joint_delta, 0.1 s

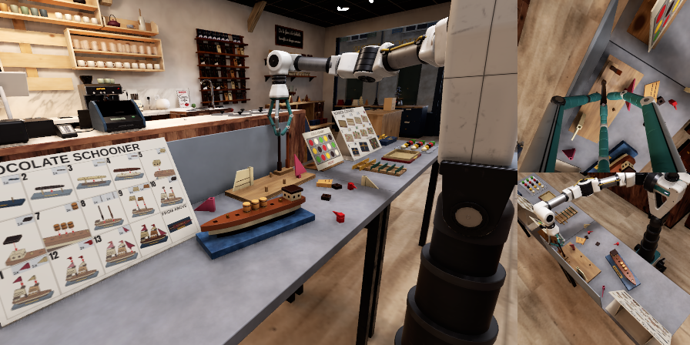R joints 83 37 -67 43 -108 98 5, 707 -353 207, 1 0 -100, -100 2 -1, 14, tips 0 -12 200, 12 7 200, -11 7 200. Torso joints 385. Base. Camera -13 535 386, 66 -69 -30, -73 -68 -3

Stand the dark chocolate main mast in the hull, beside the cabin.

R500500500500500500500486t500506500i495497500m505497500 B500500500
